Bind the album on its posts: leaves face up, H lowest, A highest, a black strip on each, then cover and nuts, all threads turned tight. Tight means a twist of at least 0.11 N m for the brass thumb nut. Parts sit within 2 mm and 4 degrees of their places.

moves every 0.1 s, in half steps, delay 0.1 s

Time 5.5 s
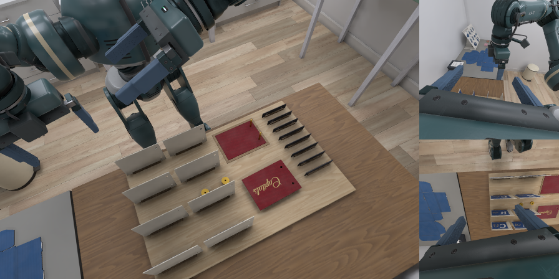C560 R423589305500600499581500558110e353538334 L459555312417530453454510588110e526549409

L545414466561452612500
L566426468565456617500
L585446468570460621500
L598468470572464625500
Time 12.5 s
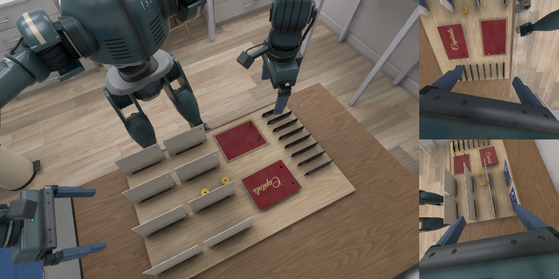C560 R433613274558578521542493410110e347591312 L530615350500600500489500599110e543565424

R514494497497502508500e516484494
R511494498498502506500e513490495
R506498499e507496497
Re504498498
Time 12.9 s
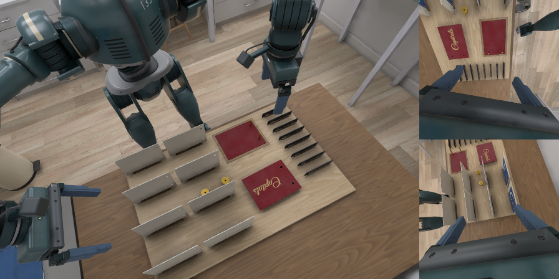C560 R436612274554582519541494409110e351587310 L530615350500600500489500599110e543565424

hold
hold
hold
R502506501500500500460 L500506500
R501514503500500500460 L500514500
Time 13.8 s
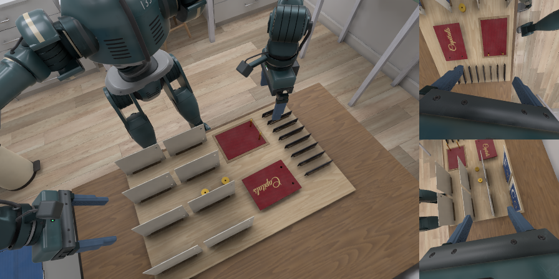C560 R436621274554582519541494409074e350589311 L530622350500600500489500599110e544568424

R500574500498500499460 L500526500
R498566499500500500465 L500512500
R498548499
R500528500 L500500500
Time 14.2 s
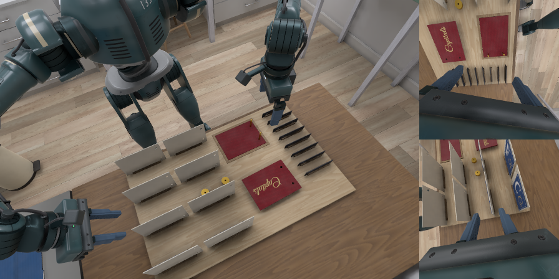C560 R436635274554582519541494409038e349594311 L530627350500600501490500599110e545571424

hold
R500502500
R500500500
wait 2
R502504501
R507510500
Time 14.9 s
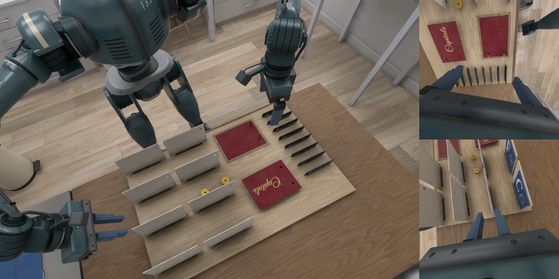C560 R436637274554582519541494409026e349595311 L530627350500600500490500599110e545571424

R514524500503502502500
R523536499506502502500e524504490
R527546499506500502500
R530546499505500503490
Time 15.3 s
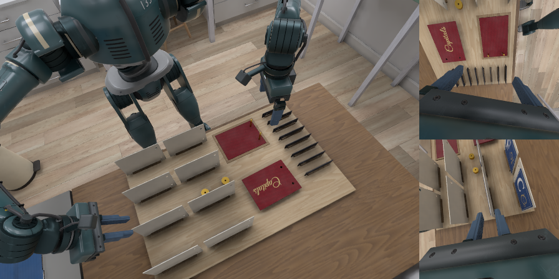C560 R440643274554582521541497409026e353597309 L530627350500600500489500599110e545571424

R523538501
R517524500502500501500
R507512500
hold
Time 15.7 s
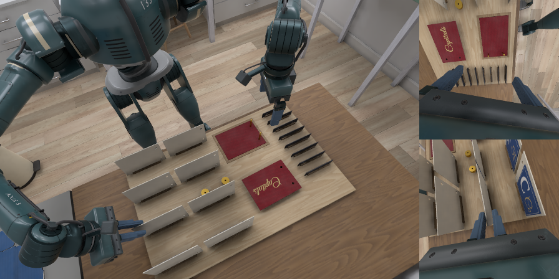C560 R444650274552582523541499409016e357599308 L530627350500600500489500599110e545571424

hold
hold
R500500500500500500484
hold
hold
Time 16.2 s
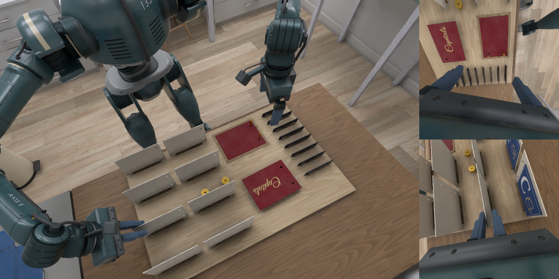C560 R444650274552582523541499409011e357599308 L530627350500600500490500599110e545571424

hold
R501500498500502500500
hold
hold
R501486498 L500496500
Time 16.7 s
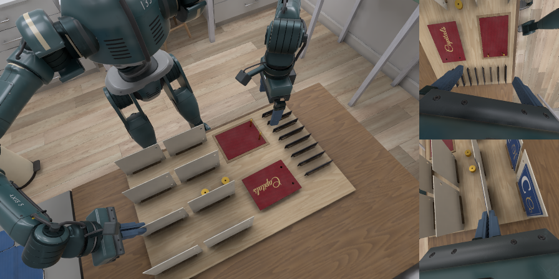C560 R444650274552582523541500409003e357599308 L530627350500600500490500599110e545571424

R501468498 L500492500
R501436498 L503492499
R500410500
R500396500506500502500
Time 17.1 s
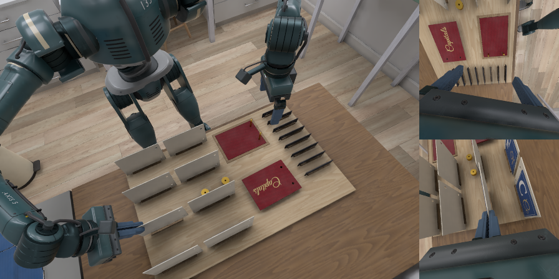C560 R444644274552582523540500408003e357597308 L530626350500600500489500599110e545571424

R502402501517502504500 L503500499
R509430508535506509500
R519462522553508515500 L503500499
R539486549568510518500 L503500499
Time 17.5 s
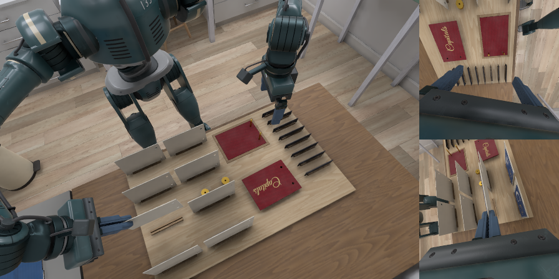C560 R445624275550579535537517409003e366590306 L531626350500600500489500599110e545571424

R558500571574512519500
R571504587577514522500e572524494
R578504595577514522500
R579504598577514522500
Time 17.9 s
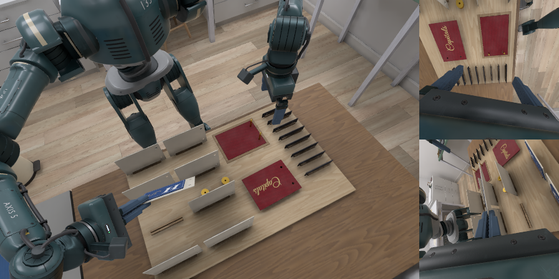C560 R457623290544557569524567429003e381595304 L531626349500600500489500599110e545570424

R579506598579512520500
R580506596577512519500
R580504596572512518500
R579504598557510515500
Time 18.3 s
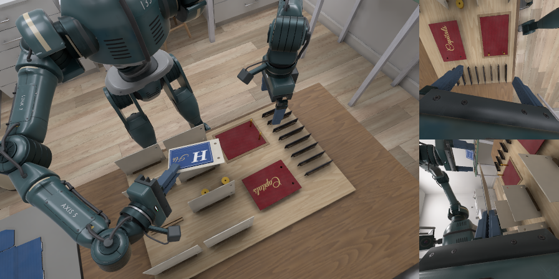C560 R474624311545519587508597475003e389608306 L531626349500600500490500599110e545570424

R577504596539508510500e521538512
R576504594520504506500e529520510
R570504585e536514510
R554504566e530506509 L500500500
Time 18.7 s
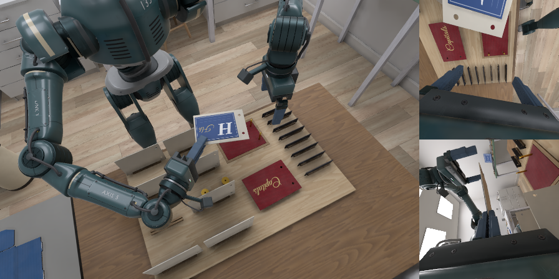C560 R490625330548500588500600500003e396614309 L531626350500600500489500599110e545571424

R534502543500502500500
R515500520
R504500505
hold
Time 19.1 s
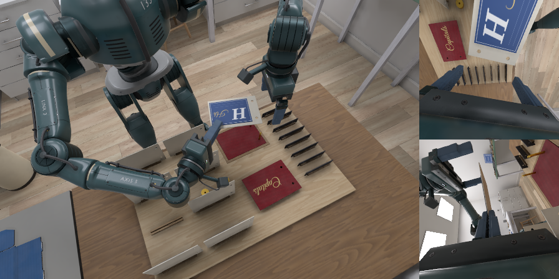C560 R496625338548500588500600500003e398615310 L531626350500600500490500599110e545571424

hold
hold
R500500500 L493502500
L487502498
L471506497499500502500
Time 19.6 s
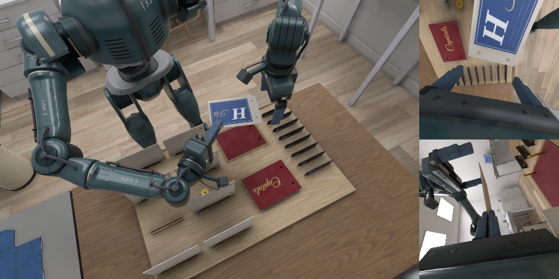C560 R496625338548500588500600500003e398615310 L530626350500600500490500599110e545571424

L457508495
L452510496499502502500
L456508494499502502500
L469506496
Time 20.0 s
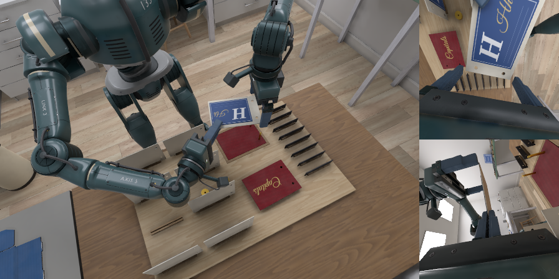C560 R496625338548500588500600500003e398615310 L522628349499600500490500600110e544571422

L482504498e496494495
hold
hold
hold
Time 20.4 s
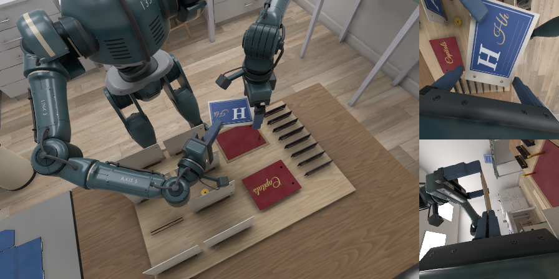C560 R496625338548500588500600500003e398615310 L519629348499600500490500600110e543570420

L500500500500500500484
L500500500
hold
hold
hold
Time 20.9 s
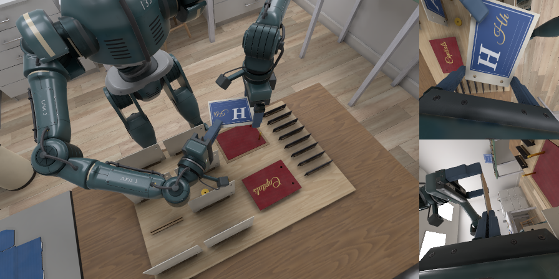C560 R496625338548500588500600500003e398615310 L519629348499600499490500600100e543570420

L500500500500500500494
hold
hold
R500500500500500500523
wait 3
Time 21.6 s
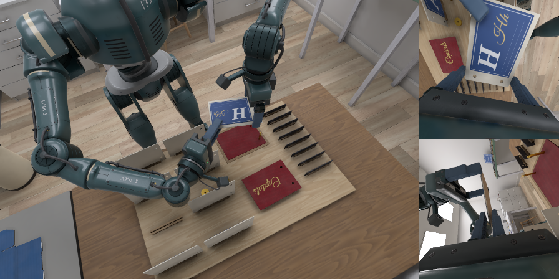C560 R496625338548500588500600500018e398615310 L519629348499600499490500600100e543570420

hold
hold
R496500492
R489500480
R479500464498500499500
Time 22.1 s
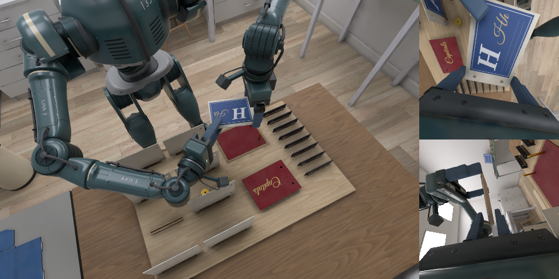C560 R496625338548500588500600500026e398615310 L519629348499600499490500600100e543570420

R467500449494500498500
R457500453480496494500 L500500500500498500500
R449500479459492489500 L501500503500494500500
R442498504439490483500 L501504506500488500500
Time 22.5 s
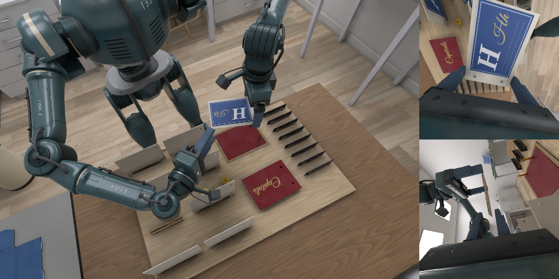C560 R490626329548505588502600494026e395613308 L519629348499600499490500599100e543570420

R434500515424488480500 L500512510500482500500
R427500518415486478500 L500528510501478498500
R424500516414486477500 L499546512501476498500
R424500516412486476500e405432505 L500560510501476498500
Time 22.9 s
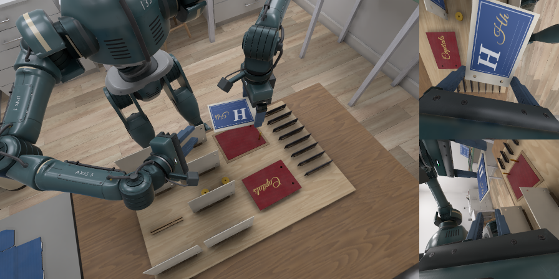C560 R475625332544548576519578440026e374598305 L519633350500600500476500597100e544572421

R424502518412484476500 L500570510500478500500
R426512520415484478500 L502572508500480500500
R430528517420486479500 L500572507500484500500e503524495
R442544514432488482500 L499564504
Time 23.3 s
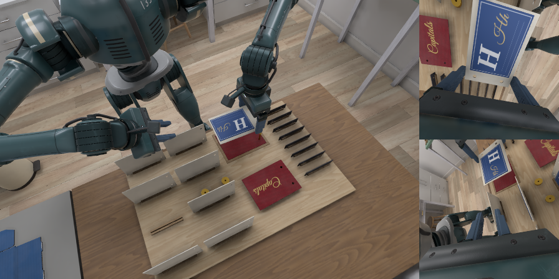C560 R461626335549575545534531411026e360589307 L519645352500600500463500593100e545576421

R459560511452492489500 L499552502500496500500
R478562507475496495500 L500538500
R492554502 L501524498
R498536499 L501512498
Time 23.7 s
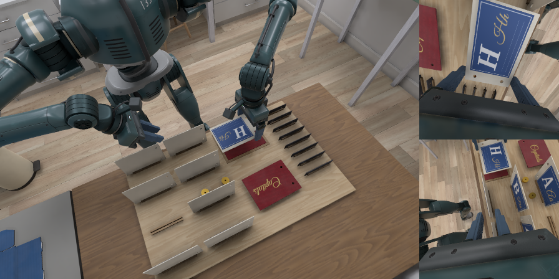C560 R452637337554582519540494409026e349590311 L519657353500600501459500591100e546581420

R500516500500498500500
hold
R500500500500500500500
hold
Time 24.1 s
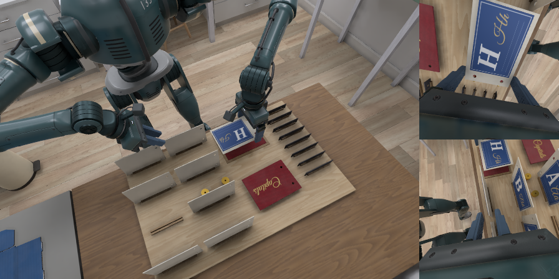C560 R452642337554582519541493409026e349592311 L519658352500600500459500591100e546581420

hold
L507502505
L514504507500502500500
L520506509
L523506509
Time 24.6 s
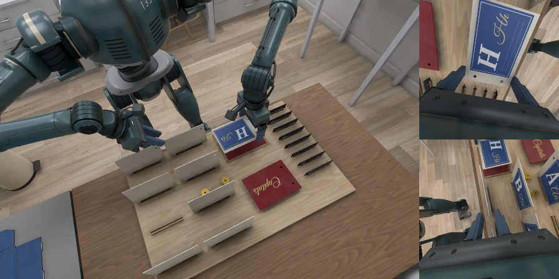C560 R452642337554582519541494409026e349592311 L521659353500600500459500591100e546582421

L515504506
L507504505
L502508501
L500512500
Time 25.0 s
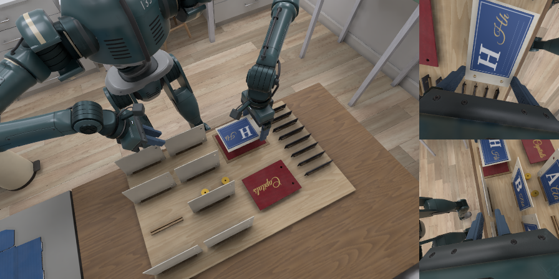C560 R452642337554582519541494409026e349592311 L524660354500600500459500591100e547582423

L500510500
hold
L500502500500502500500
hold
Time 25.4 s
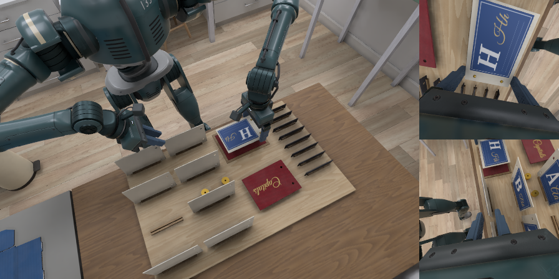C560 R452642337554582519541494409026e349592311 L524661354500600501460500592100e547583423

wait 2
L500498500
hold
L500500500
L500504500
L500514500
L501524498
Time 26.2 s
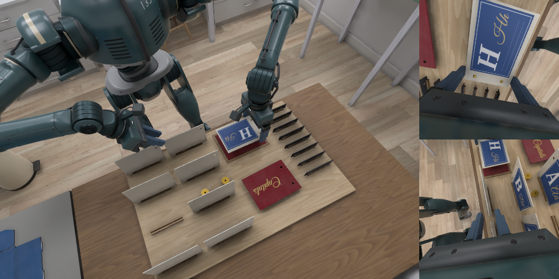C560 R452642337554582519541494409026e349592311 L524662354500600501460500592100e547584422

L501534498e498512492
L500538500e496508488
L499530502e499510494
L500520500
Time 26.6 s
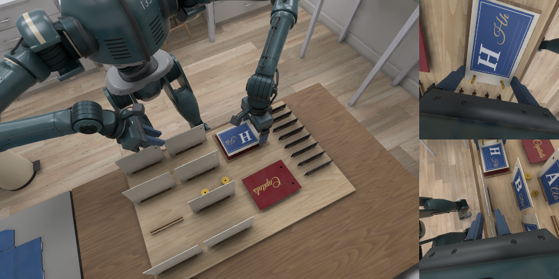C560 R452642337554582519541494409026e349592311 L524669354500600501460499592100e547586421

hold
L500504500
hold
hold
L500500500500500500511
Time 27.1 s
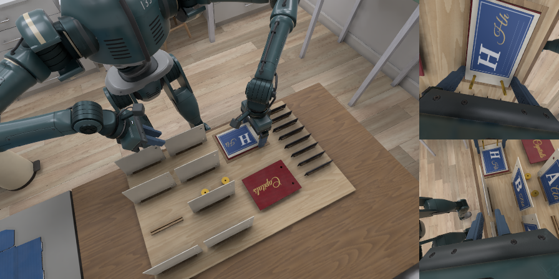C560 R452642337554582519541494409026e349592311 L524671354500600501460500592100e547587420

hold
hold
hold
L500498500
L500486500
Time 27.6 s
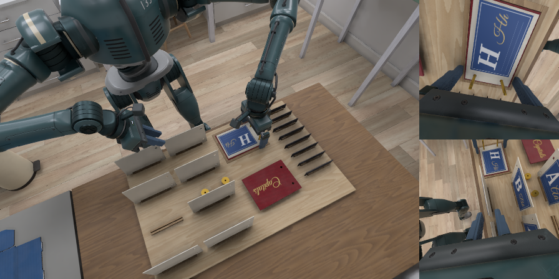C560 R452642337554582519541494409026e349592311 L524671354500600501460500592110e547587420

L500470500
L502446504499504497500
L507432512498514492500
L517446524494532481500
